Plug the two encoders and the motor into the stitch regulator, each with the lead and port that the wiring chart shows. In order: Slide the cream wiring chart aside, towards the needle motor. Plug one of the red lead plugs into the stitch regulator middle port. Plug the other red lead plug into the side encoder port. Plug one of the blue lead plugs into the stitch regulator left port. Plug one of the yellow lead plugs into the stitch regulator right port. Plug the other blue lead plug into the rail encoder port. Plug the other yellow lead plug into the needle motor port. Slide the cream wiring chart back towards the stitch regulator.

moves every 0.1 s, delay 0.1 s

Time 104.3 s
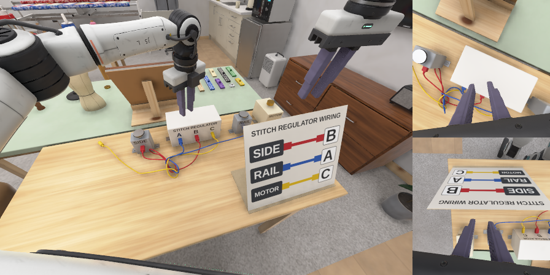C549 R567559338499600508401500488028e604505269 L479592363491599509568500573028e427528309 E506548

L487490496
L473481491
L458485488
L449496487499500499500
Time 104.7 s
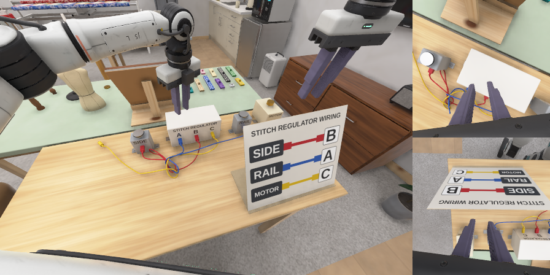C549 R567559338499600508401500487028e604505269 L471588360491599509568499573028e416525307 E506548

L444506488
L444510489499499499500
L444514489
L444516491
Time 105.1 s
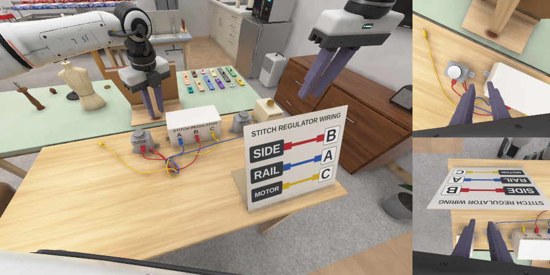C549 R567559338499600508401500487028e604505268 L447590355493599509567498574028e394529297 E506548

L444517493498499500500
L444516496
L445516499498499499500
L445516502498499499500
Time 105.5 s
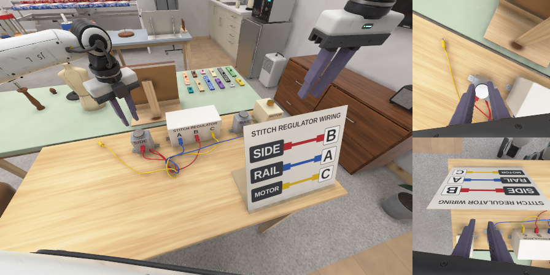C549 R567559338499600508401500487028e604505268 L423597353493600507567499575028e381533287 E506548

L444515506498499498500e486504485
L444515508498499498500
L445516509499498498500
L448519508499498499500
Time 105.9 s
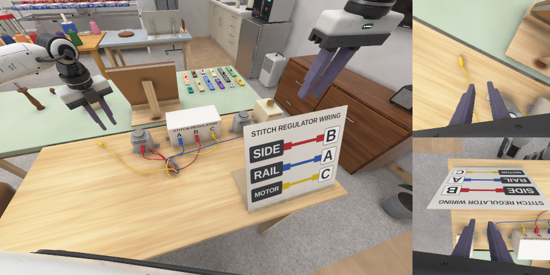C549 R567559338499600508401500487028e604505269 L398604356497600503565500576028e376536282 E506548

L454524506499499499500
L464529505499499499500
L475531503
L485527502
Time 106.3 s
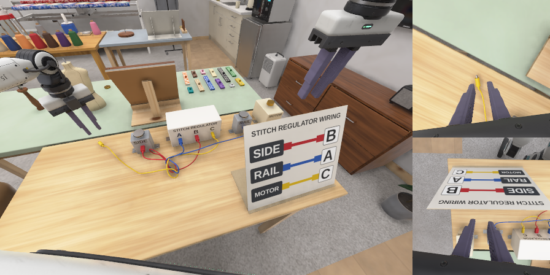C549 R567559338499600508401500487028e604505269 L381614358499600501564500577028e377540283 E506548

L493516501
hold
hold
hold
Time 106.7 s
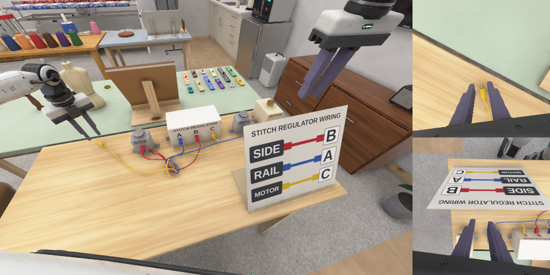C549 R567559338499600508401500487028e604505268 L377621359499600501564500577028e377542284 E506548

L500500500
hold
L499505501
L498514502
L498519502
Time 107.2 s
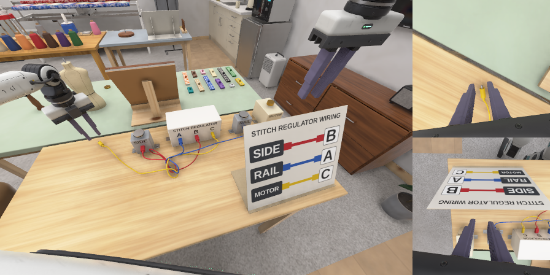C549 R567559338499600508401500487028e604505269 L377622359499600502564500577028e377543284 E506548

L498517501
L499513500
L501508500
L500504500
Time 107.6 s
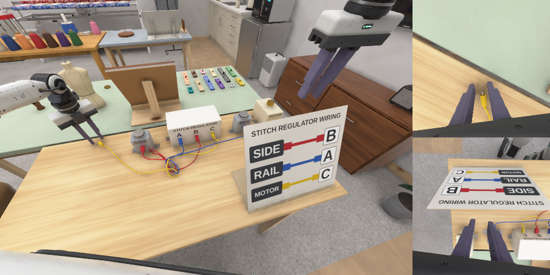C549 R567559338499600508401500487028e604505268 L376629359499600501564500577028e379546285 E506548

hold
L500500500
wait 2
R500500500500500500510 L500500500500500500472
hold
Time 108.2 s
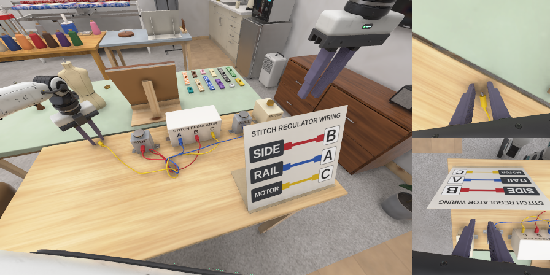C549 R567559338499600508401500487028e604505268 L376630359499600502564500577028e379546285 E506548

hold
hold
hold
hold
R498501499500501500500 L505492496497500500500
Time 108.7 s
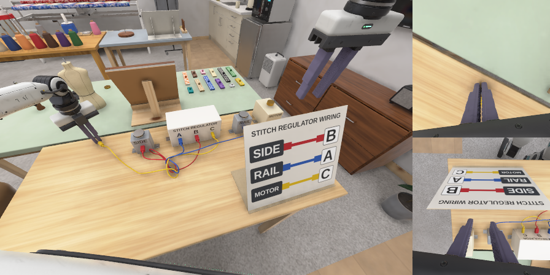C549 R567559338499600508401500487038e604505268 L376630359499600502564500577004e379546285 E506548

R494501498501503501500 L514478488494499499500
R490502496501506502500 L526471478489497498500
R487502494502508503500 L536473466485495497500
R485502494502509504500 L543480459482494497500e501490501
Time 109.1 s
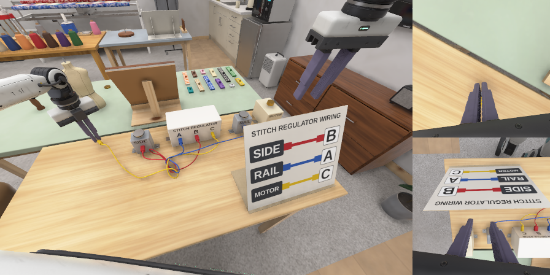C549 R564560337498600509400499492038e605504268 L382623354500600493562506578004e378543285 E506548

R484501493503510504500 L546486455481493496500
R484501492503510503500 L549489454480492495500
R484500491503510503500 L550492454480491495500
R482500489503511504500 L551492455479490495500
